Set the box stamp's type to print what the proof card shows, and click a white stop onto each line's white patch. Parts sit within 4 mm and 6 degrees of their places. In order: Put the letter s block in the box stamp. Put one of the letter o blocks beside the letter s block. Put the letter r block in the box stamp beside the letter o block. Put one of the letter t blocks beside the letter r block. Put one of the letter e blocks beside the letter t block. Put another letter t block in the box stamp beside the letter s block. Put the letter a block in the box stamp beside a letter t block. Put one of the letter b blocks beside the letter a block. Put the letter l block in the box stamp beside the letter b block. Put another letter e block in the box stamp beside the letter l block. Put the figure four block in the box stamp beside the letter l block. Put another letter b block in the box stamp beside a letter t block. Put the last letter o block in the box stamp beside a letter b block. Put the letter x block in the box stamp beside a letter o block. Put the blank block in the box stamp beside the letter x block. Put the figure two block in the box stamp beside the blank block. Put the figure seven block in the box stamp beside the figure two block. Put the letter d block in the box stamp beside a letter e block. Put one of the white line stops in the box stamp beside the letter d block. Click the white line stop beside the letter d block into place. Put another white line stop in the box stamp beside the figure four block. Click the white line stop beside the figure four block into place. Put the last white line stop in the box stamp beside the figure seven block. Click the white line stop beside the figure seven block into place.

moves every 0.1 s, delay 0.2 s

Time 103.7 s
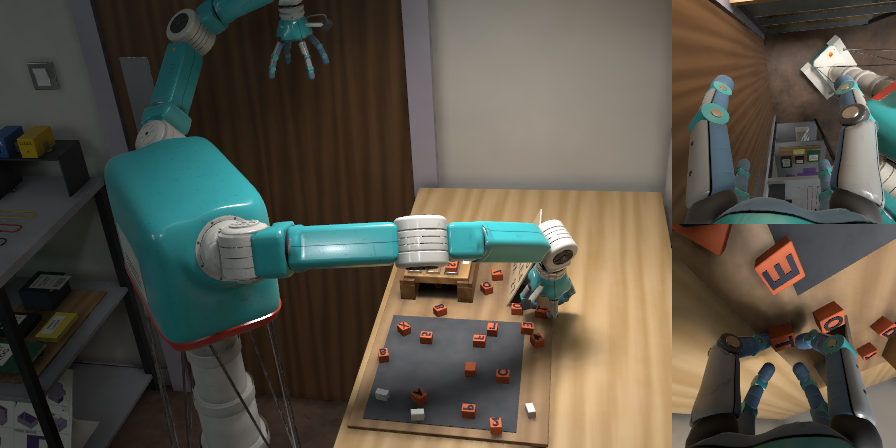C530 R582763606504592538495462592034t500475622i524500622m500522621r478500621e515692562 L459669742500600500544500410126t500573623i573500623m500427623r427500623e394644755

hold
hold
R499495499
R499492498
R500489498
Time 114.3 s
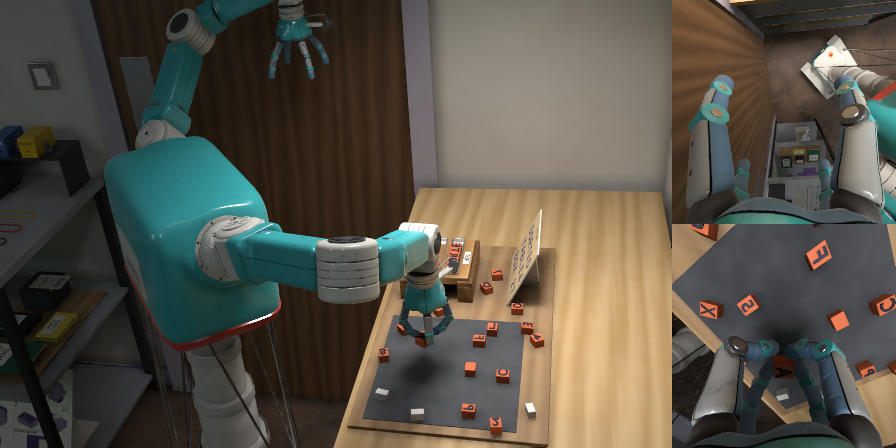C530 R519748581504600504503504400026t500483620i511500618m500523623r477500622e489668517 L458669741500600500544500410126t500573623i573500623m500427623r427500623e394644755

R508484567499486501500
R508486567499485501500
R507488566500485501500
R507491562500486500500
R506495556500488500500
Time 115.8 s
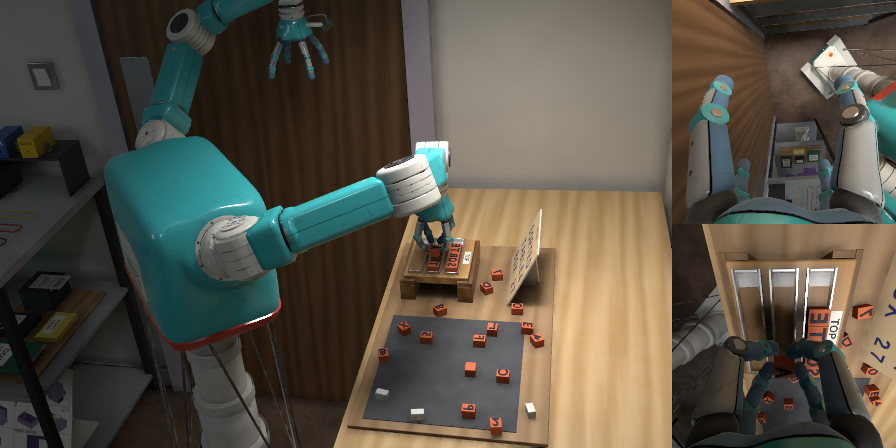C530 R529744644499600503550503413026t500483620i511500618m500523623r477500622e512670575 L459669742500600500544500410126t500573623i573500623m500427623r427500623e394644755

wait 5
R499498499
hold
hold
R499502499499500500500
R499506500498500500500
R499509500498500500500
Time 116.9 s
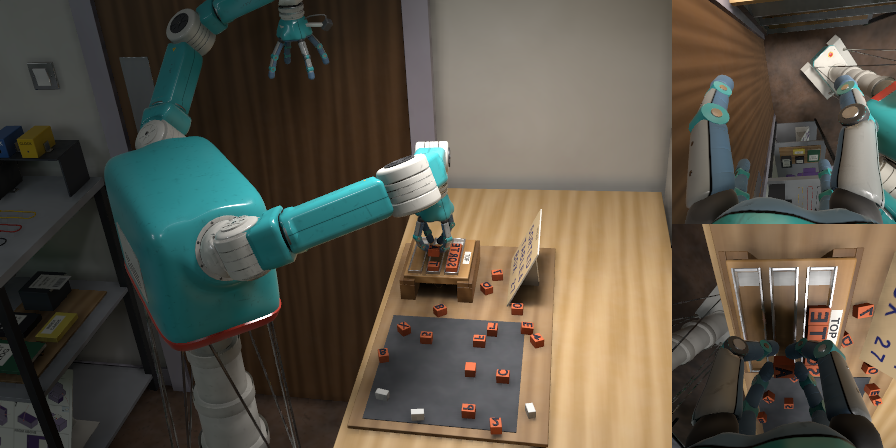C530 R529744644499600503550503413026t500483620i511500618m500523623r477500622e512670575 L459669742500600500544500410126t500573623i573500623m500427623r427500623e394644755

R500509500
R499508499
R499506498
R499504498
R499502498
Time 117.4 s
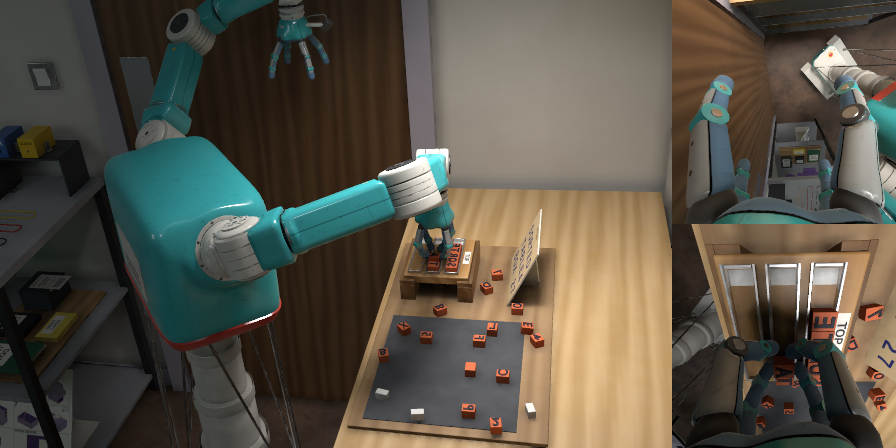C530 R529749644499600501550501413026t500483620i511500618m500523623r477500622e512673576 L459669742500600500544500410126t500573623i573500623m500427623r427500623e394644755

hold
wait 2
R499498501t500499501i502500501m500490496r510500497
Rt500495502i508500503m500496498r504500499
Rt500490503i514500504m500503500r497500500
R499498500t500490503i515500504m500505501r495500501
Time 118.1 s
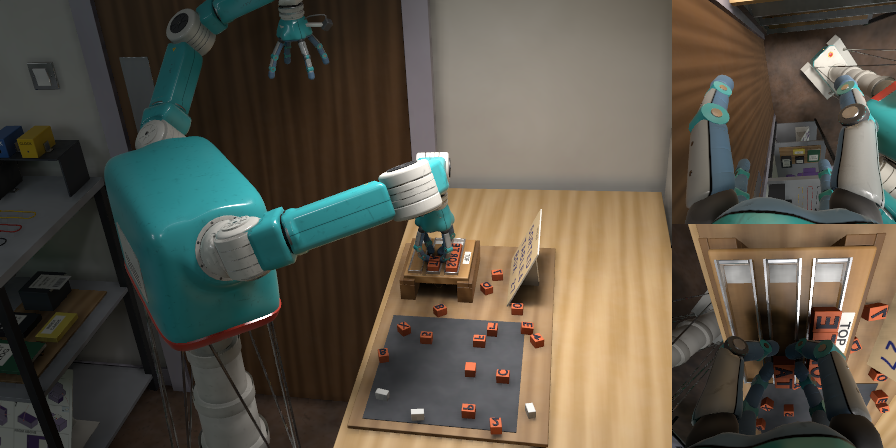C530 R528750644499600501550501413027t500483620i512500619m500523623r477500622e513673576 L459669742500600500544500410126t500573623i573500623m500427623r427500623e394644755

R499496500m500505501r495500501
R499493500m500504500r496500500
R500490499m500502500r498500500
R499486497500499499500t500496500i504500501m500503500r497500500
R497482486500495498500t500495500i505500500m500504500r496500500
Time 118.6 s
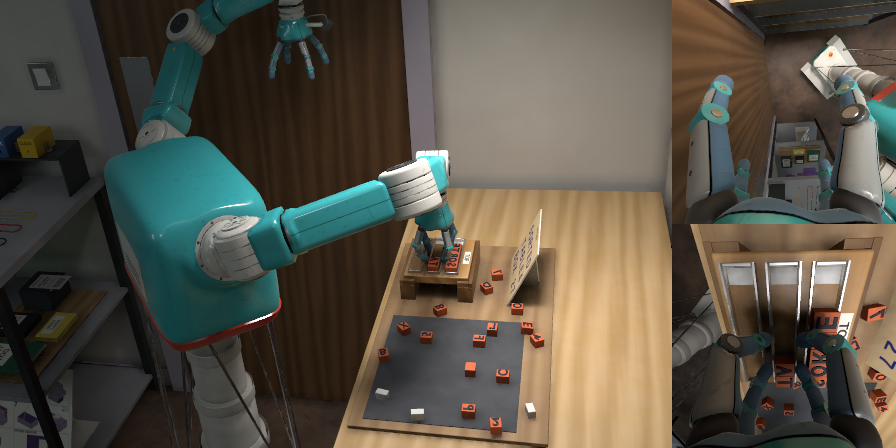C530 R528749644499600501550501413042t500472623i527500623m500528623r472500623e512673576 L459669742500600500544500410126t500573623i573500623m500427623r427500623e394644755

R496480472502490497500m500503500
R496485459503484496500r498500500
R497494452502480496500
R498507452501478496500
R500518456500477496500e493505460
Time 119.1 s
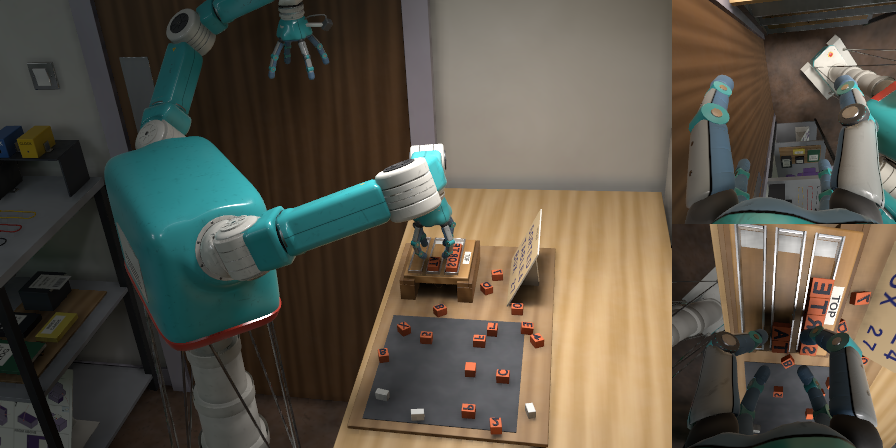C530 R527741630504600504565500424051t500468624i532500623m500532623r468500623e510667557 L458669742500600500544500410126t500573623i573500623m500427623r427500623e394644755

R502528465499478497500e496510473
R503533474498480498500e500515485
R503530484497484499500e502513494
R503523493498488499500
R501512498499494499500
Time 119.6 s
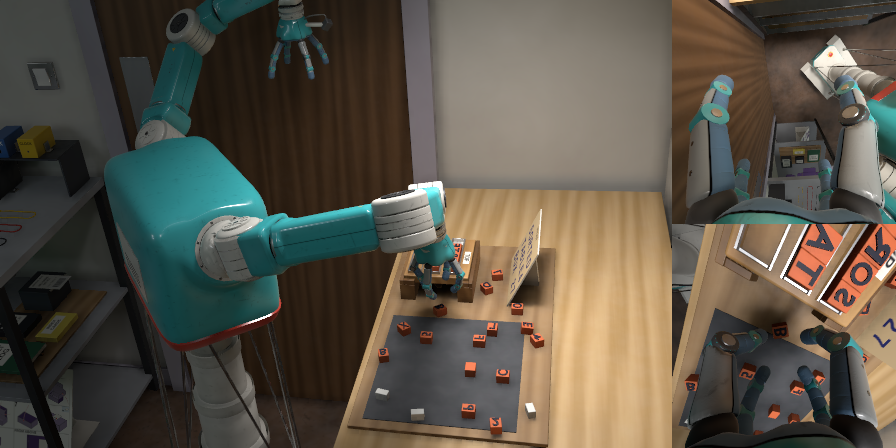C530 R527752612508600505588495453051t500467624i532500623m500532623r468500623e508671544 L458669741500600500544500410126t500573623i573500623m500427623r427500623e394644755

hold
R499499500
hold
hold
hold
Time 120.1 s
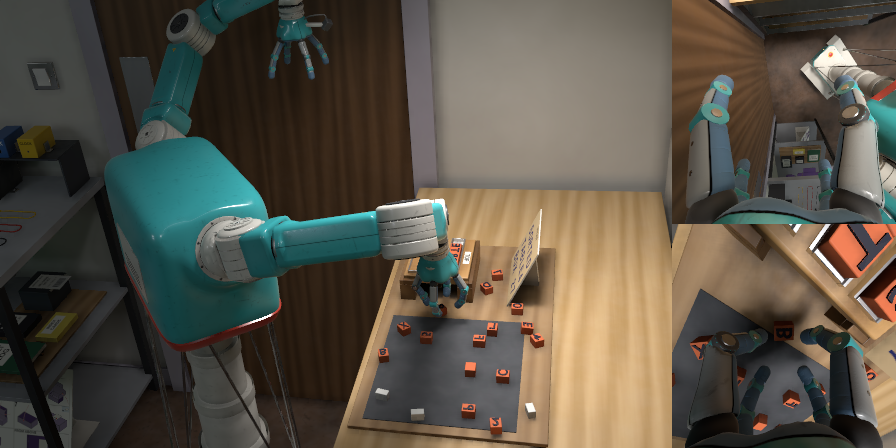C530 R528759610509600503593493463051t500467624i532500623m500532623r468500623e508674544 L458669742500600500544500410126t500573623i573500623m500427623r427500623e394644755

R500503500
R501507500
R501509499500499501500
R501510499
R500508500
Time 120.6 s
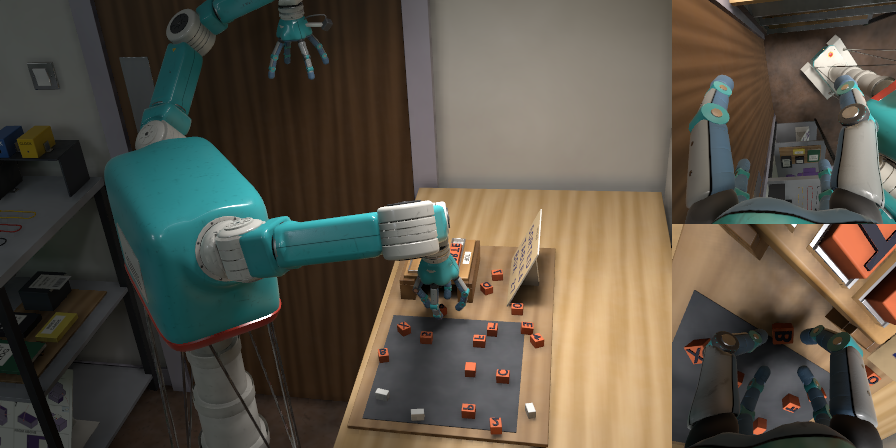C530 R529762610508600503593494464051t500467624i532500623m500532623r468500623e509676545 L459669742500600500544500410126t500573623i573500623m500427623r427500623e394644755

R499505500t500505500i496500500m500496500r504500500
R499502500t500511500i489500500m500489500r511500500
R499501499t500505499i495500499m500494499r506500499
Rt500503500i498500500m500497500r503500500
Rt500502500i499500500m500499500r501500500
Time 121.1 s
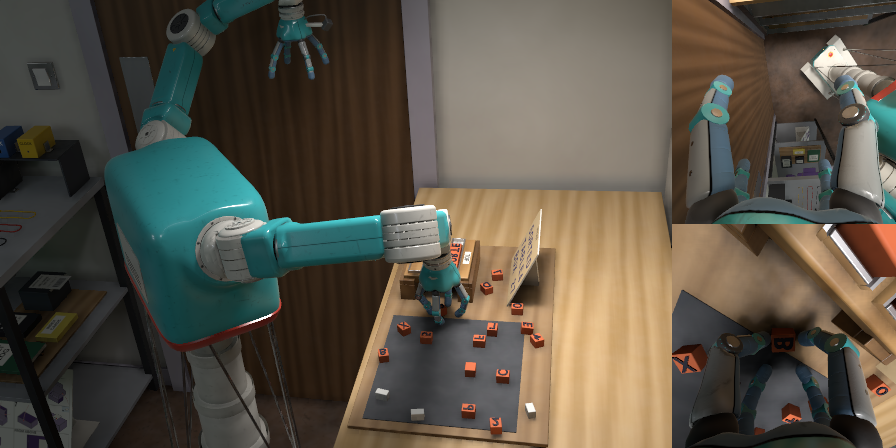C530 R529765610508600503593494464039t500474624i527500623m500527623r473500623e510677546 L458669742500600500544500410126t500573623i573500623m500427623r427500623e394644755

Rt500506498i493500498m500494498r506500498
Rm500493498r507500498
R500498500i493500498
Rt500504499
hold
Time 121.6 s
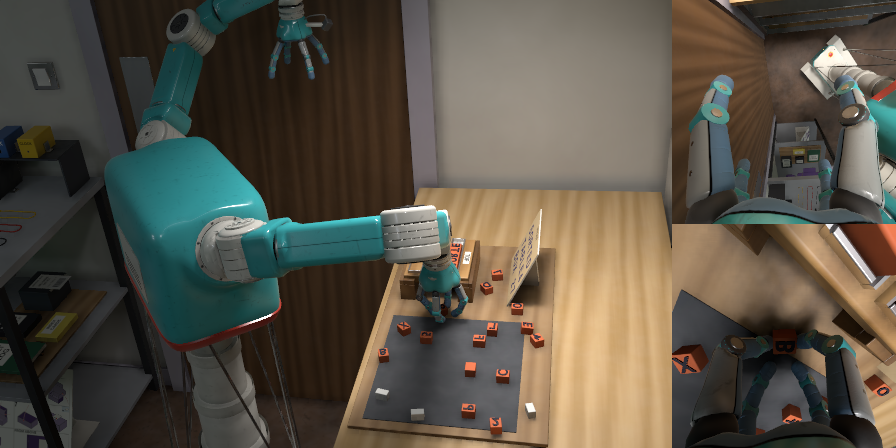C530 R529766610508600503593494464030t500477623i525500623m500520622r480500622e510678546 L458669742500600500544500410126t500573623i573500623m500427623r427500623e394644755

Ri494500498m500498499r502500499
hold
hold
R499496500
R499493500500501499500
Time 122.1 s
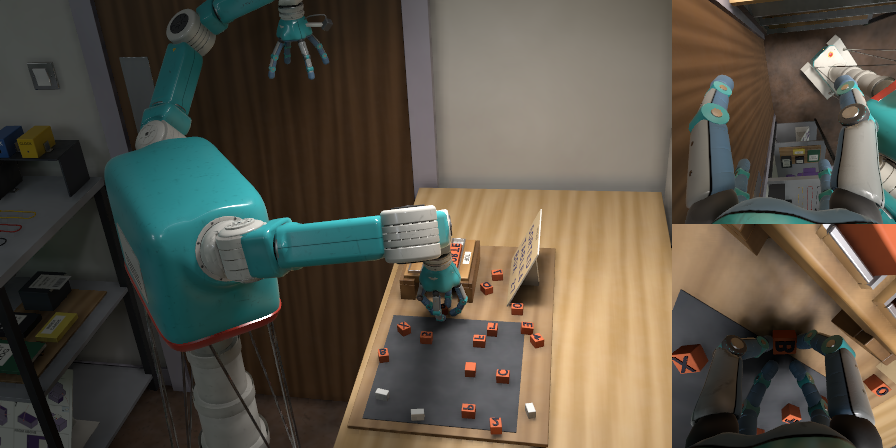C530 R529765610508600503593494464027t500477623i525500623m500518621r482500621e510678546 L458669742500600500544500410126t500573623i573500623m500427623r427500623e394644755

R499489499
R499486499501502500500
R498483501501511501500
R498480503502523502500
R498478505503534502500e497487501
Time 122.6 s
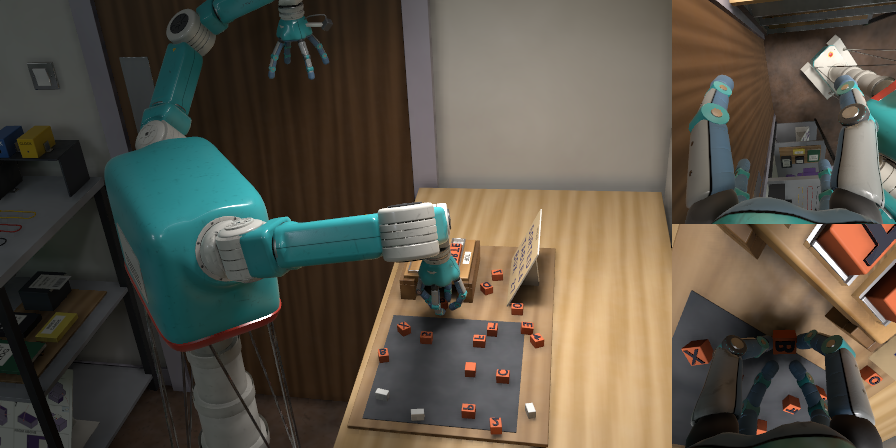C530 R528760610508600504590494457027t500477623i525500623m500517620r482500620e509675544 L458669741500600500544500410126t500573623i573500623m500427623r427500623e394644755

R499478507504542503500
R498478511504548504500
R498478513503553504500t500505498i492500498m500499500r501500500
R498478515503554504500t500506498i491500497m500497499r503500499
R498479517503554505500t500507498i489500497m500496499r504500499e500488514
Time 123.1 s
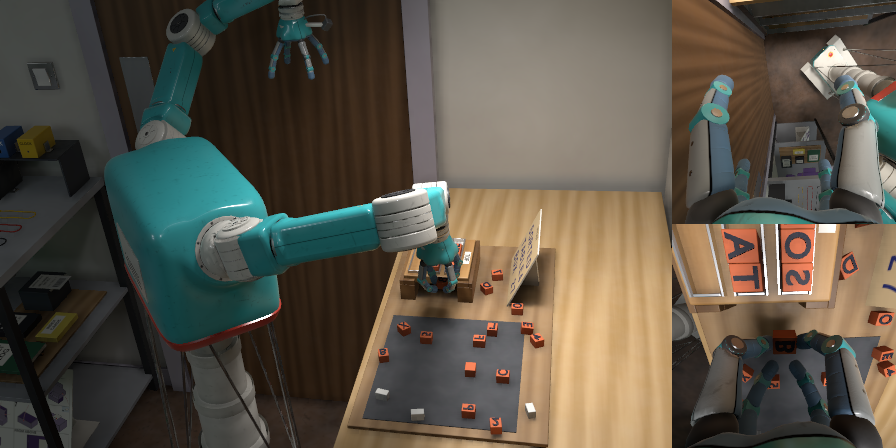C530 R528749614506600505540502408027t500477623i525500623m500517620r483500620e508670545 L458669741500600500544500410126t500573623i573500623m500427623r427500623e394644755

R499481520503554506500t500508497i488500496m500496498r504500498e500487517
R499485522502555506500i487500495m500496498r504500498
R499489524501555506500
R500490525501554506500
R500493525501554506500i488500495
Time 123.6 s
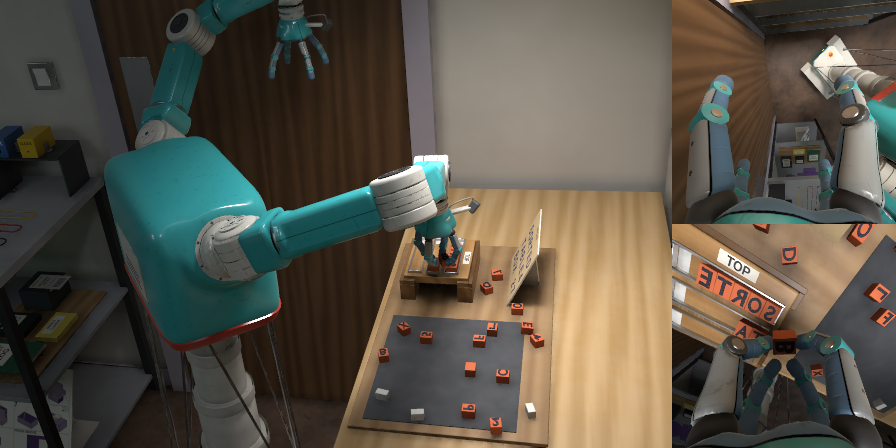C530 R528740627501600507434506425021t500478623i524500623m500512618r488500618e509664556 L458669742500600500544500410126t500573623i573500623m500427623r427500623e394644755

R500495525500554506500e499493527
R500498525499554506500
R501500524499554506500
R501503520499553507500
R501504517499550506500
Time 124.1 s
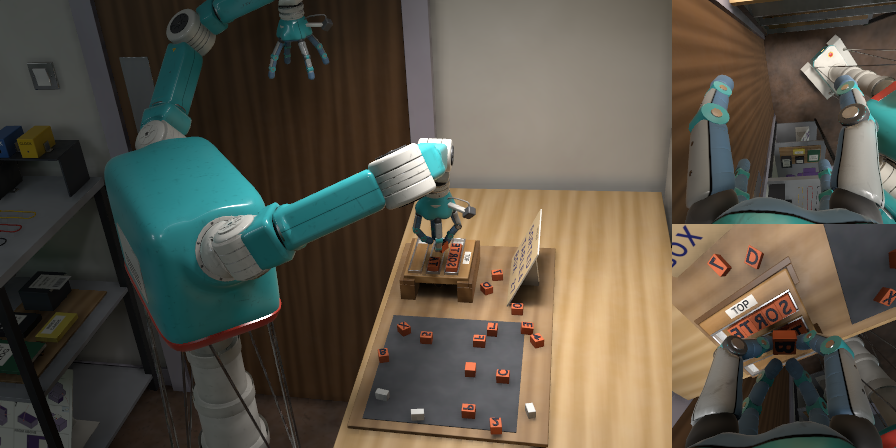C530 R529738641497600508402495517020t500478623i524500622m500512618r488500618e509662571 L458669742500600500544500410126t500573623i573500623m500427623r427500623e394644755

R500506514498544505500
R500508510498537504500
R500508505499526503500
R500507502500516502500
R500504499500508501500
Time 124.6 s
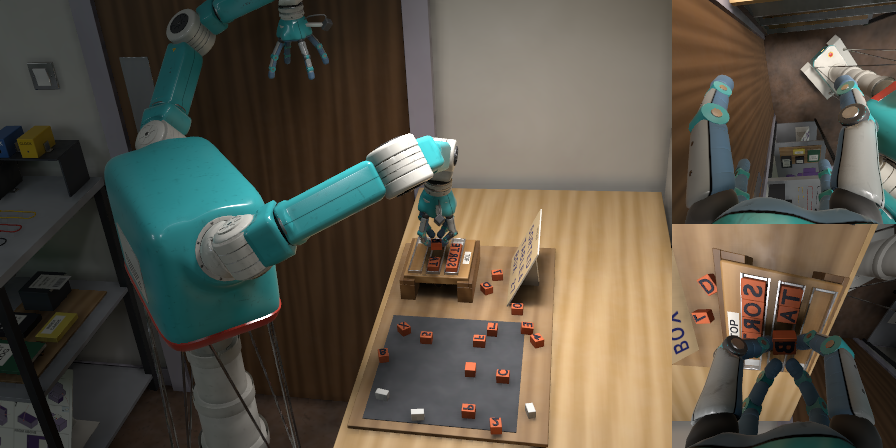C530 R529742647494599509438489578020t500478623i524500622m500512618r488500618e509662579 L458669742500600500544500410126t500573623i573500623m500427623r427500623e394644755

hold
R499498500500500500500
hold
R499498500500500500500
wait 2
R499502499498500499500
R499505499497500498500
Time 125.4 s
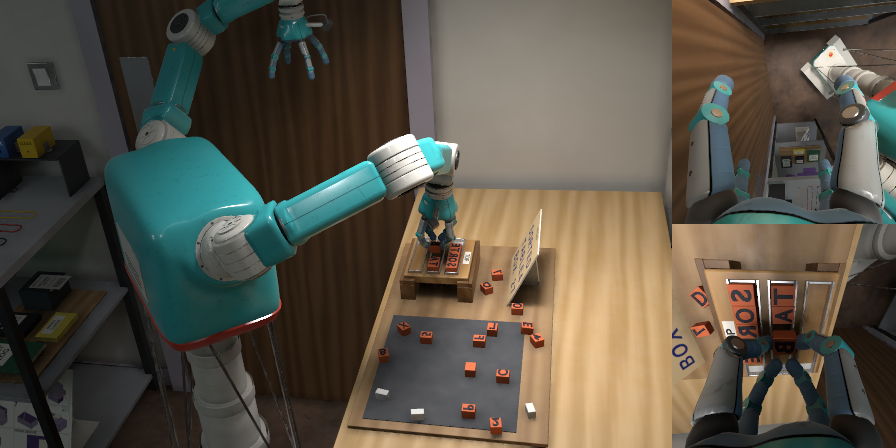C530 R530744648493599510447488584020t500478623i524500622m500512618r488500618e509663580 L459669742500600500544500410126t500573623i573500623m500427623r427500623e394644755

R499507500497500499500
R499508499498500499500
R499507498
R498505498
R498503498
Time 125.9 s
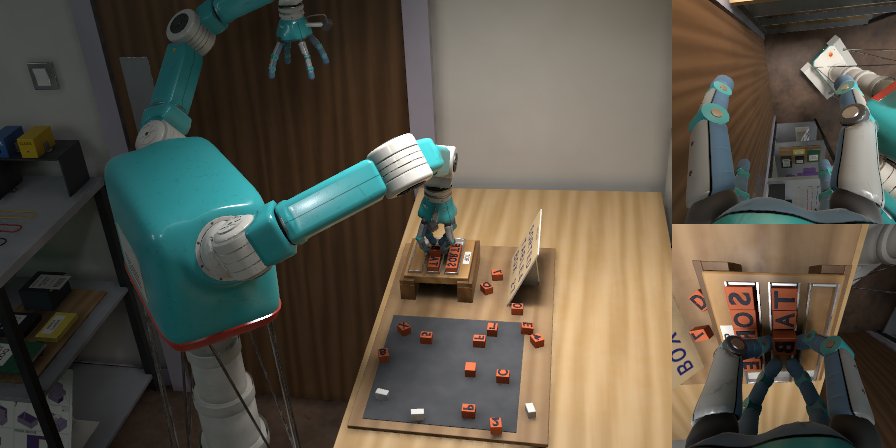C530 R530747647495600506447492584020t500478623i524500622m500512618r488500618e509664582 L459669742500600500544500410126t500573623i573500623m500427623r427500623e394644755

R499502498
hold
hold
hold
Rt500504498i494500498
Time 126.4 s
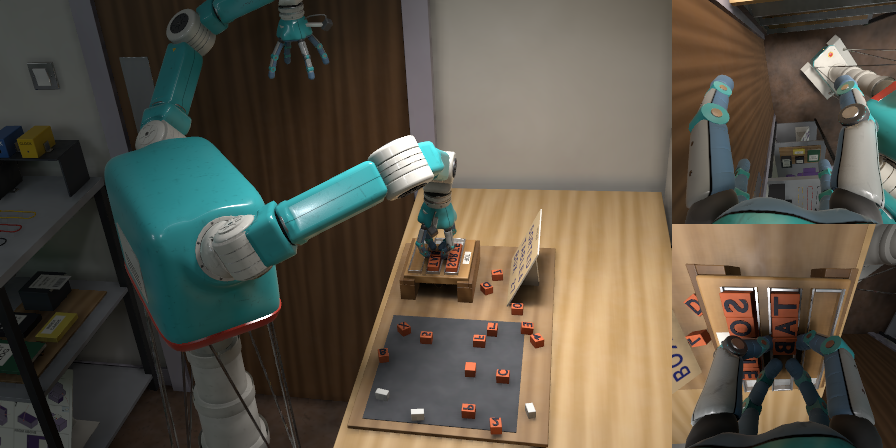C530 R529749647495600506447493584021t500477623i524500623m500512618r488500618e509665582 L459669742500600500544500410126t500573623i573500623m500427623r427500623e394644755

R499498500t500499500i499500500
Rt500498500i501500500m500502500r498500500
Rt500498500i503500500m500503500r497500500
R499496499t500497500i504500500m500505501r495500501
R499493499t500497500
R500489500t500497500i503500500
R501486499500499500500t500497500i503500500m500508502r493500502
R506483491500491500500t500495500i504500500m500512503r488500503
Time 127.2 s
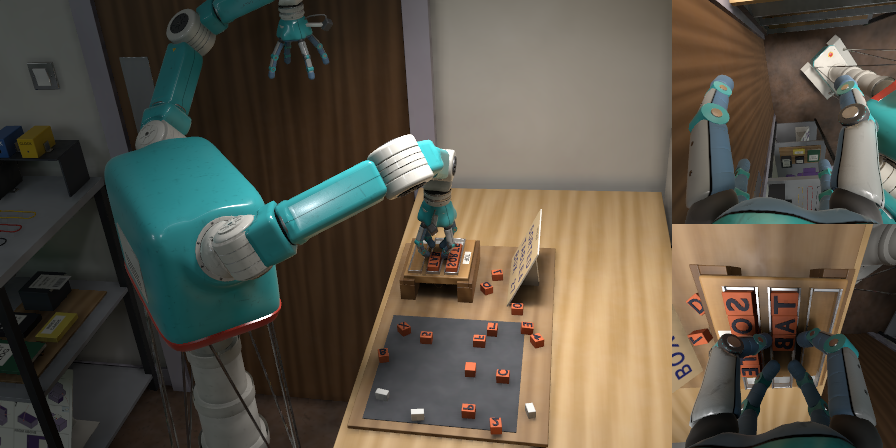C530 R529748647495600506447493584029t500473623i528500623m500516619r484500619e509664582 L459669742500600500544500410126t500573623i573500623m500427623r427500623e394644755

R513482480500481500500i503500500m500513503r487500503e501495482
R518487467501472500500m500510503r490500503e503498472
R520494457502465499500m500506502r493500502
R521504449502459499500m500504501
R521512445502455499500
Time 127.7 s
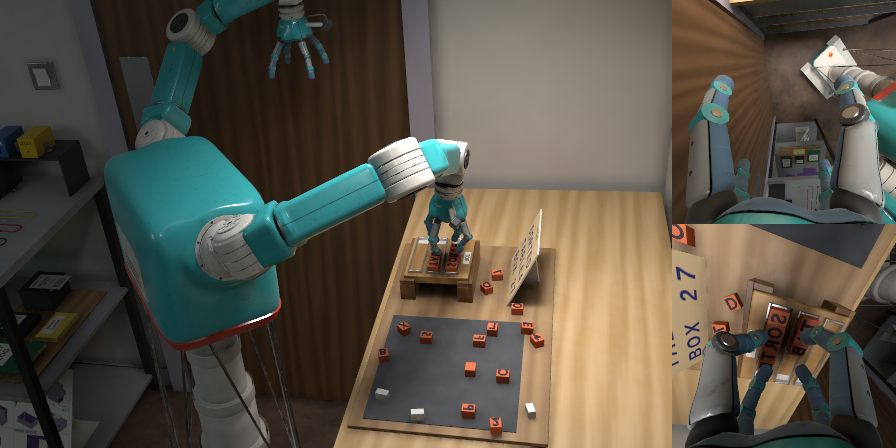C530 R535741636494600505422492563048t500468623i532500623m500529622r471500622e509662574 L458669742500600500544500410126t500573623i573500623m500427623r427500623e394644755

R518519444503454499500
R515523446503454499500
R512524451502458499500
R510523458502464500500
R506519469501473500500
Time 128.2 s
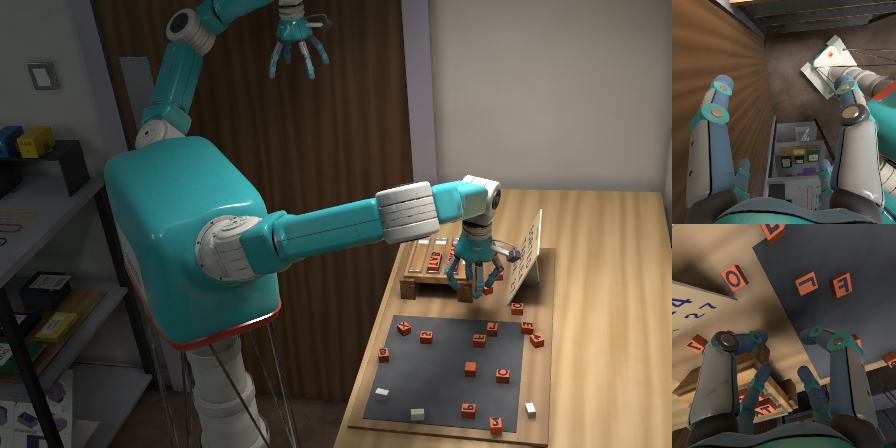C530 R545750606493600503401493485051t500468623i532500623m500532623r468500623e509670551 L458669741500600500544500410126t500573623i573500623m500427623r427500623e394644755

R503513480501482500500
R501505490500490500500
hold
hold
hold
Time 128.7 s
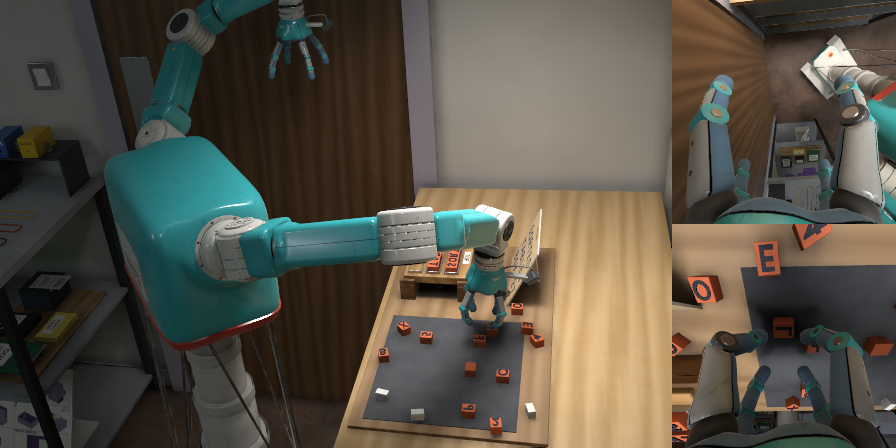C530 R547758594491600502414493449051t500468623i532500623m500532623r468500623e508676542 L458669742500600500544500410126t500573623i573500623m500427623r427500623e394644755

hold
R500501500
R500503500501499499500
R500506499
R500507499e501501503
R500507500
R499506500
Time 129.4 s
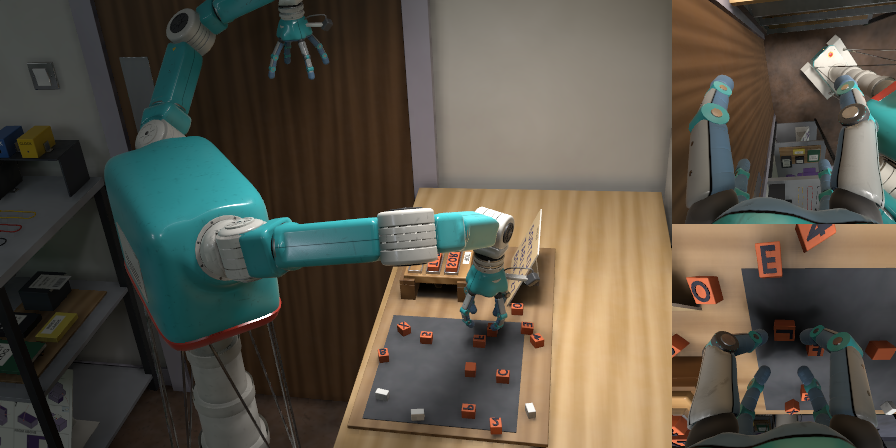C530 R547761593492600502414494449051t500468623i532500623m500532623r468500623e508677543 L458669742500600500544500410126t500573623i573500623m500427623r427500623e394644755

R499506499
R499504499t500504500i496500500m500496500r504500500
R499502500t500511500i489500500m500489500r511500500
Rt500504499i495500499m500495499r506500499
Rt500502500i498500500m500498500r502500500
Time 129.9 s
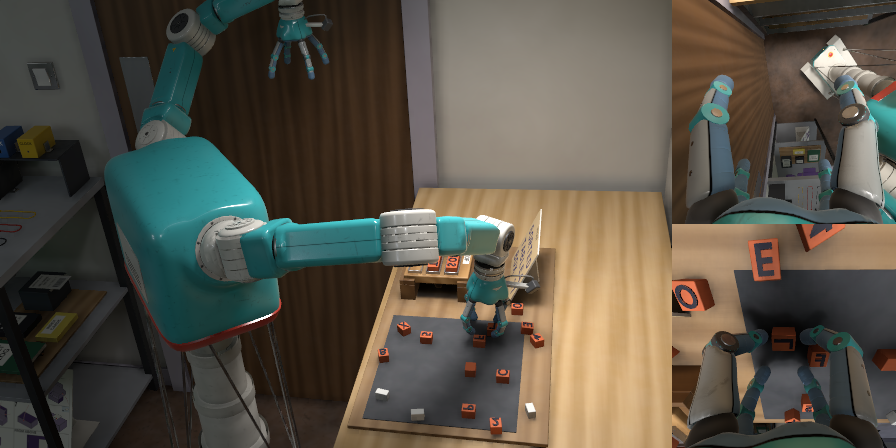C530 R547764594492600502414494449048t500470623i531500623m500531623r470500623e509678543 L459669741500600500544500410126t500573623i573500623m500427623r427500623e394644755

Rt500501500i499500500m500499500r501500500
Rt500506499i494500499m500494499r506500499
Rt500509497i488500496m500488496r512500496
Rt500510497i486500495m500487495r513500495
R499495499t500508497
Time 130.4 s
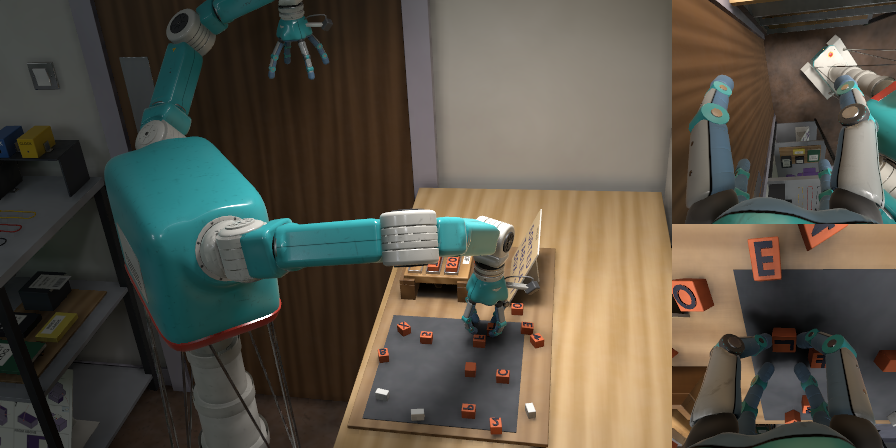C530 R547764594492600502414494449034t500476623i525500623m500523623r477500623e509678544 L458669742500600500544500410126t500573623i573500623m500427623r427500623e394644755

R499492499500499501500t500509497m500494498r506500498
R499488500
R499485502500502500500m500499500r501500500
R495478513500511499500
R491472528499521499500
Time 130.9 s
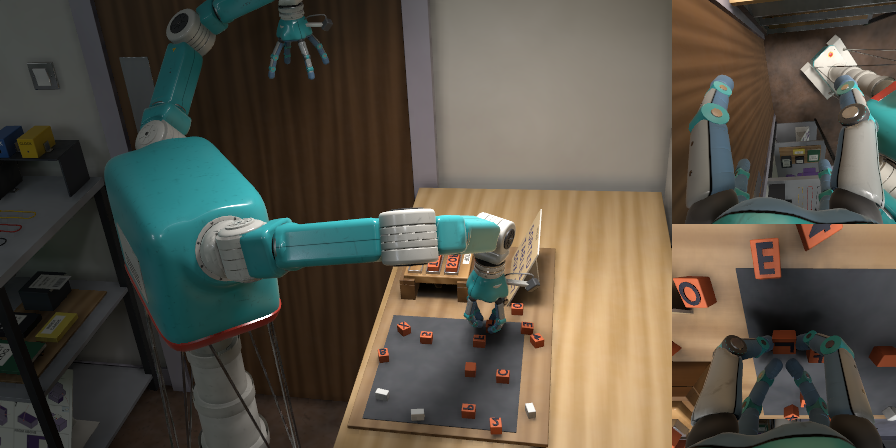C530 R547761594491600502415494449020t500478623i523500622m500511618r489500618e508676543 L459669742500600500544500410126t500573623i573500623m500427623r427500623e394644755

R487468542499531499500
R484467551499539499500
R482468556499544499500e500476537
R480473560500546499500
R479480561501546499500
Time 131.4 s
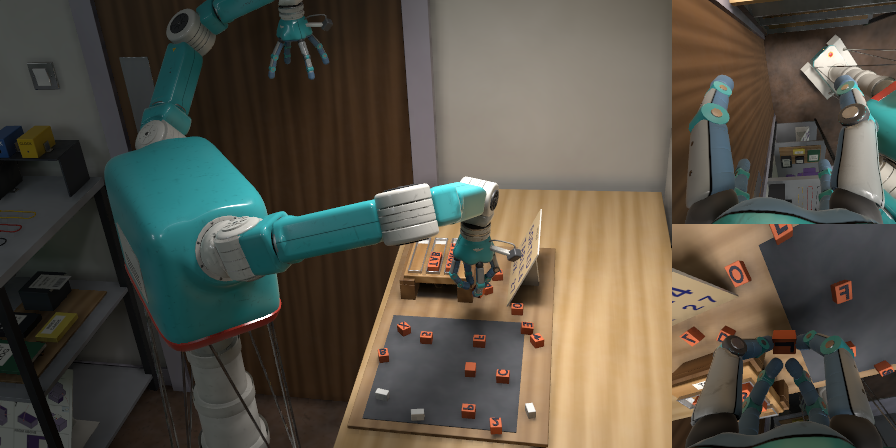C530 R543747611494600504401495491020t500478623i523500622m500511618r489500618e509669551 L459669742500600500544500410126t500573623i573500623m500427623r427500623e394644755

R479488559502544500500
R481496552502540500500
R484502544503534501500
R488508529503524501500
R493512515502515500500
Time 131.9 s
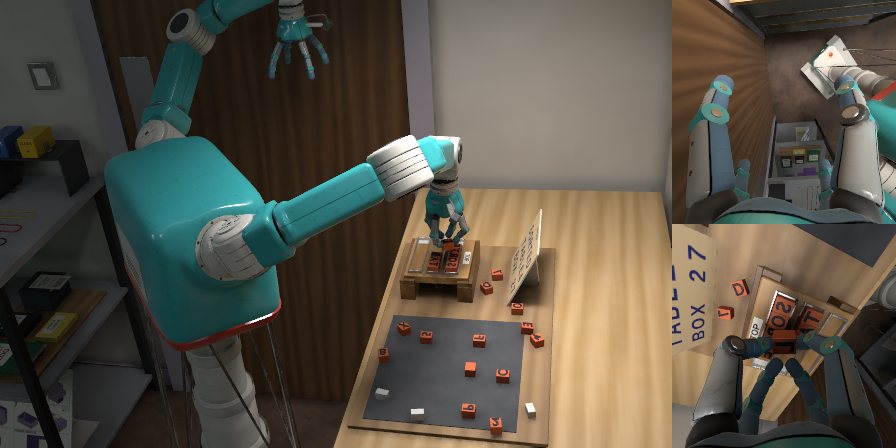C530 R533739646501600509430495571020t500478623i523500622m500511618r489500618e508660579 L459669742500600500544500410126t500573623i573500623m500427623r427500623e394644755

R497508505501507500500
R499501501501502500500
hold
hold
hold
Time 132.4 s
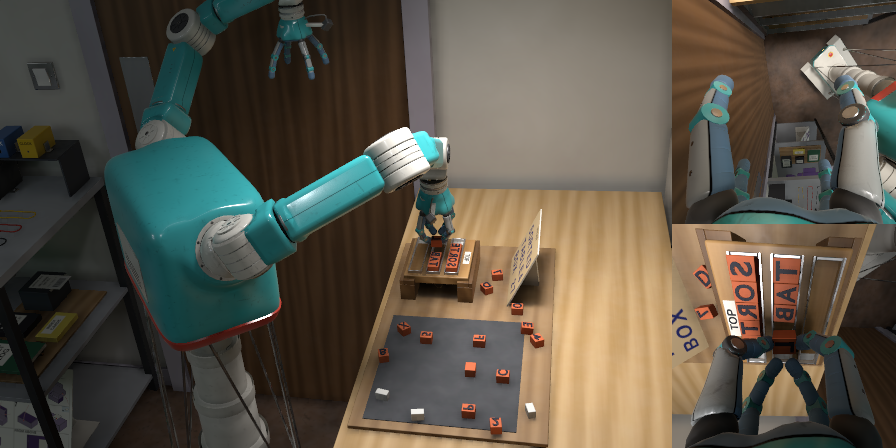C530 R531743653503599511445492583020t500478623i523500622m500511618r489500618e508661583 L459669742500600500544500410126t500573623i573500623m500427623r427500623e394644755

R500500500497502500500
R500502500494504501500
R500503500493504501500
R500506499494503500500
R500508499
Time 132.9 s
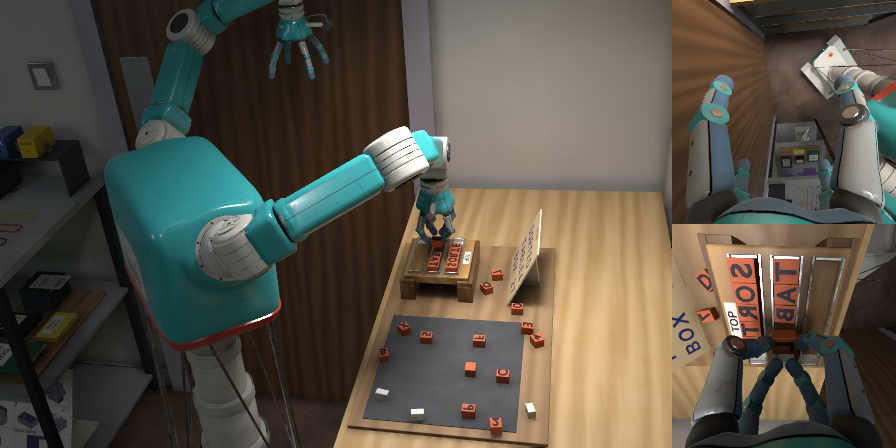C530 R531744653502600506448496585020t500478623i523500622m500511618r489500618e507662587 L458669742500600500544500410126t500573623i573500623m500427623r427500623e394644755

R499509499
R499508499
R499507499
R499505498
R498503497
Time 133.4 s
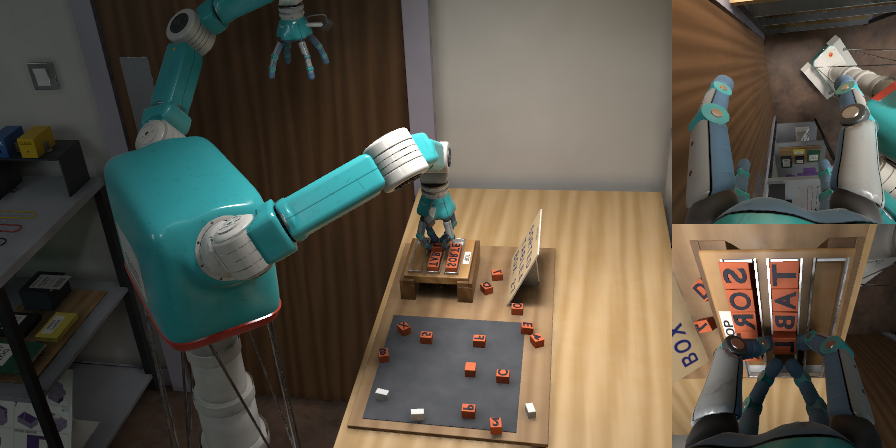C530 R531748652502600502450499586020t500478623i523500622m500511618r489500618e508665589 L459669742500600500544500410126t500573623i573500623m500427623r427500623e394644755

hold
hold
hold
R500498500t500504498i494501498
Rt500501500i499500500
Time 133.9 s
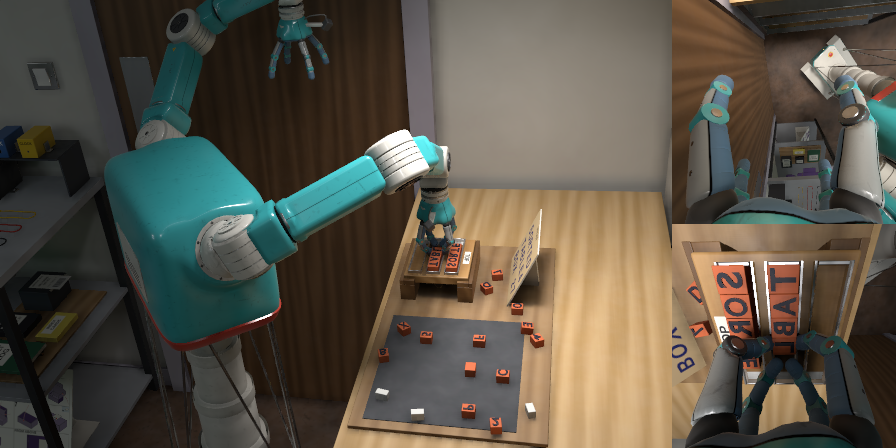C530 R531750652502600502450499586020t500478623i523500622m500511618r489500618e508665589 L458669742500600500544500410126t500573623i573500623m500427623r427500623e394644755

Rt500498500i501500500m500502500r498500500
R499498500t500497500i502500500m500503500r497500500
R499496500t500496500i503500500m500505501r495500501
R499494500i504500500
R499490500t500498500
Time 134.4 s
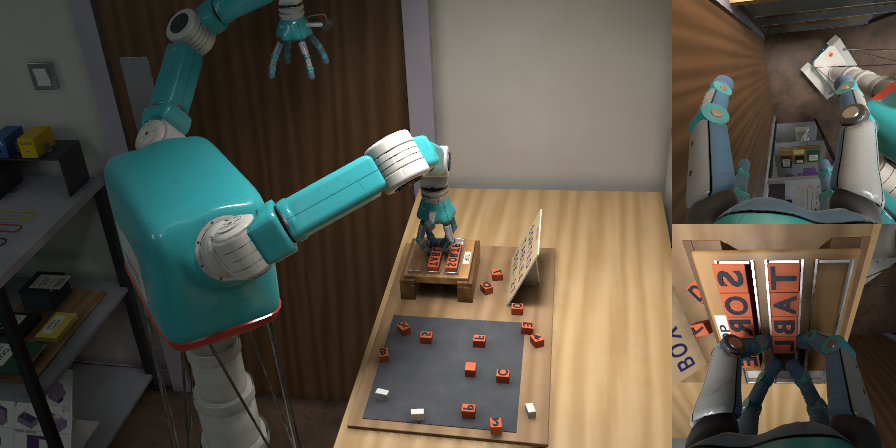C530 R531750652502600502450499586025t500475623i526500623m500513618r488500618e508665589 L459669742500600500544500410126t500573623i573500623m500427623r427500623e394644755

R500486498t500498500i504500500m500508502r492500502
R506482491500501501500t500495500i504500500m500513503r487500503
R512479482501502501500i503500500m500513503r486500503
R517484469503502500500m500510502r489500502
R520492456504502500500
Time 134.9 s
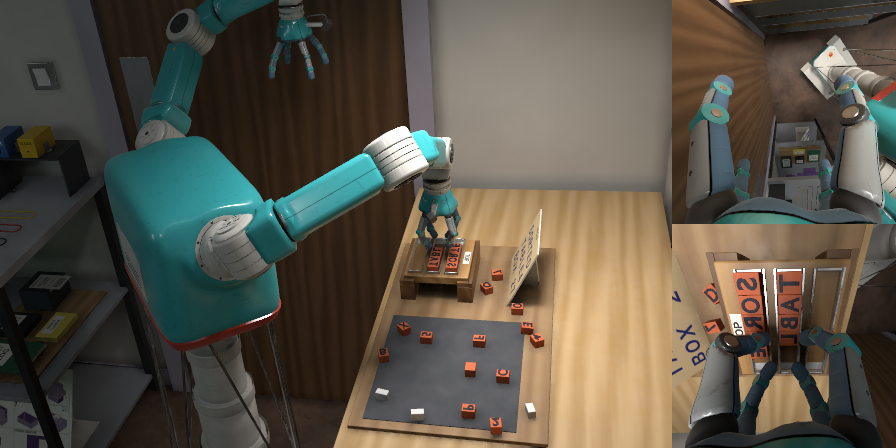C530 R533742648501600502451499587043t500469623i531500623m500526621r475500621e508662584 L459669742500600500544500410126t500573623i573500623m500427623r427500623e394644755

R524500446504502501500m500504501r496500501
R527506440504502502500
R529511439504501503500e501510453
R531515440503500503500
R533518446502498503500
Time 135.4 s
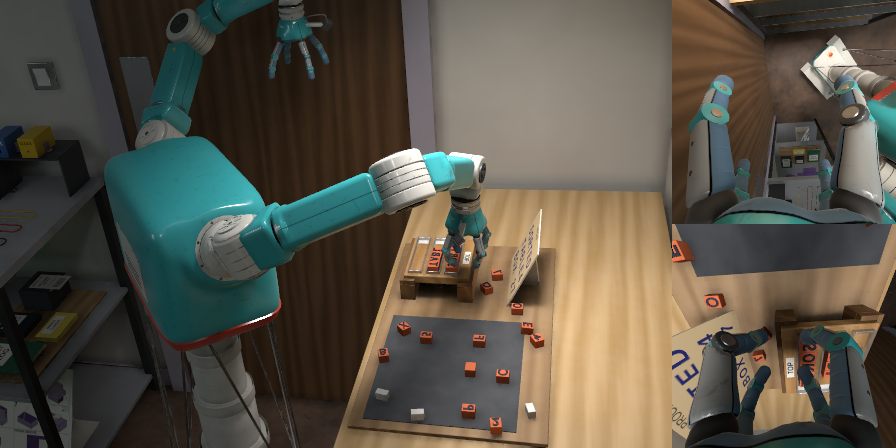C530 R545743622499600509454491588050t500468623i532500623m500532623r468500623e509662563 L459669742500600500544500410126t500573623i573500623m500427623r427500623e394644755

R535520454502497503500
R536521467500494503500
R535520480499492503500
R527516491499492503500
R518511497499494502500
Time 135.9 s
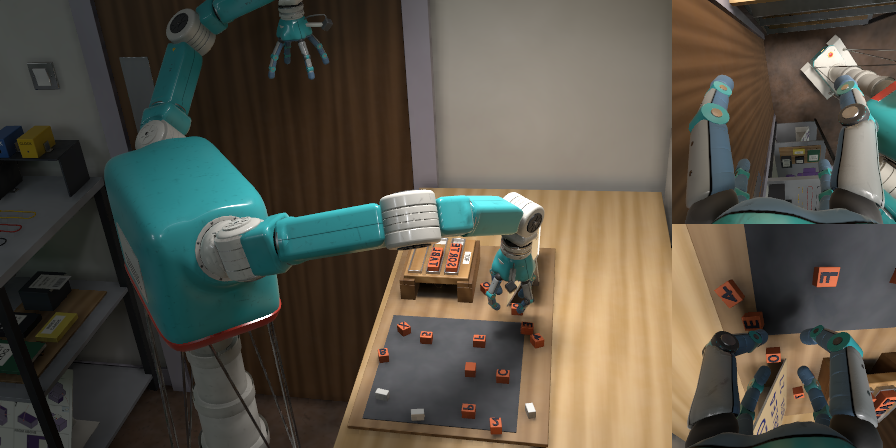C530 R565755596491599512448485584051t500468623i532500623m500532623r468500623e512677553 L458669741500600500544500410126t500573623i573500623m500427623r427500623e394644755

R509504500
R503500500500499500500
hold
hold
R499498500
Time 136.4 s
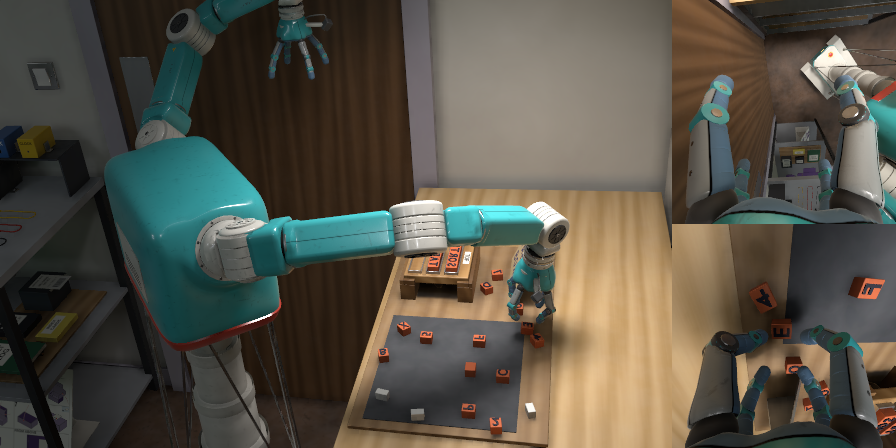C530 R570758595488599511443484581051t500468623i532500623m500532623r468500623e514683559 L458669742500600500544500410126t500573623i573500623m500427623r427500623e394644755

hold
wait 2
R499503500
R499507500500501499500
R499509500
R499509500500501499500
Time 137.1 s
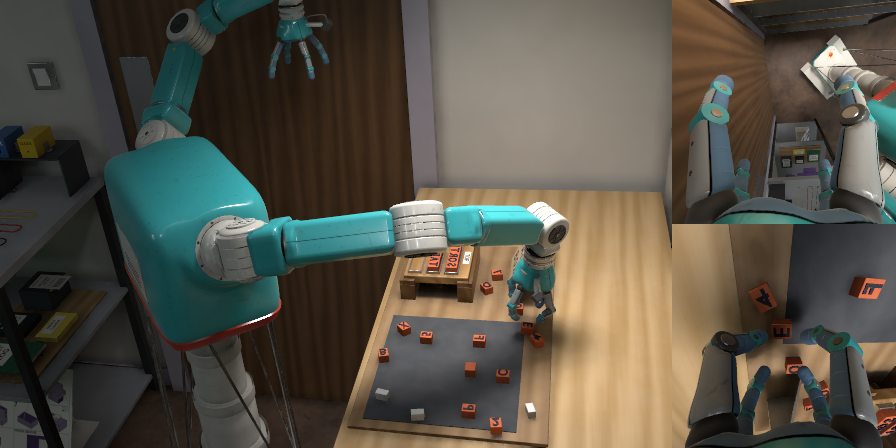C530 R570759595488599511443484581051t500468623i532500623m500532623r468500623e514684559 L459669742500600500544500410126t500573623i573500623m500427623r427500623e394644755

R499508500
R499505500t500504500i496500500m500496500r504500500
R499502500t500511500i489500500m500489500r511500500
R499500500t500504499i495500499m500495499r505500499
Rt500502500i498500500m500498500r502500500
